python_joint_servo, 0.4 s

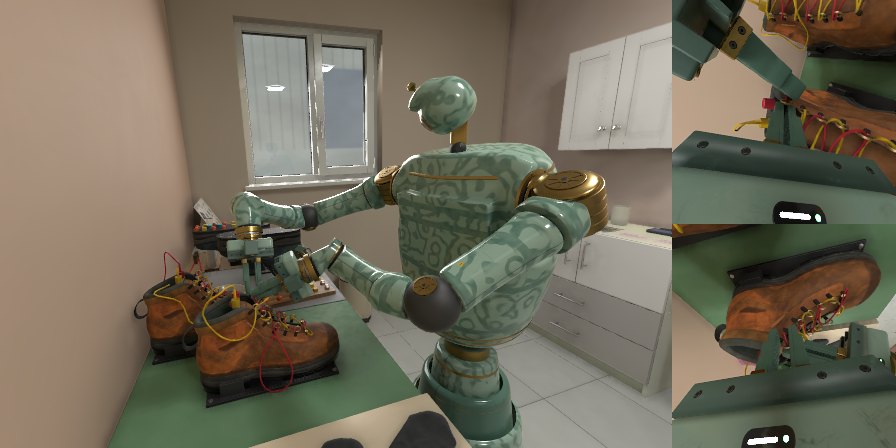R joints 67 44 -48 94 -131 106 106, 550 -211 961, 12 41 -90, -98 18 -5, 14. L joints 70 -6 -87 86 21 -87 18, 551 -175 960, 87 -32 -37, -37 7 -93, 4. Torso joints 298. Base. Camera 710 511 1280, -47 -85 -22, -87 49 -3
right.servo_j([1.173, 0.775, -0.843, 1.638, -2.281, 1.846, 1.847])
right.gripper.move(0.014)
left.servo_j([1.227, -0.105, -1.515, 1.505, 0.359, -1.521, 0.307])
left.gripper.move(0.004)
torso.move(0.298)
base.move(0.000, 0.000, 0.000)

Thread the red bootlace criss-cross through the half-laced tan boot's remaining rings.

right.servo_j([1.172, 0.776, -0.843, 1.636, -2.280, 1.845, 1.845])
right.gripper.move(0.000)
left.servo_j([1.229, -0.106, -1.514, 1.504, 0.360, -1.519, 0.306])
left.gripper.move(0.000)
